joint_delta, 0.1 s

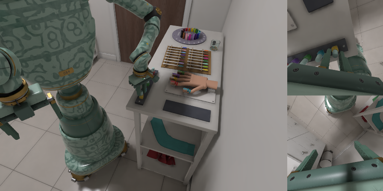R joints 102 40 -107 120 -117 91 -129, 380 -154 1059, 0 0 -100, 0 100 0, 110. L joints 12 57 -47 122 73 -99 -95, 281 284 854, 0 1 -100, 5 -100 -1, 25. Torso joints 424. Base. Camera 800 -73 1486, -56 40 -72, 59 81 0

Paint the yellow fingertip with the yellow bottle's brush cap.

L500499500498500501500482 B500500500
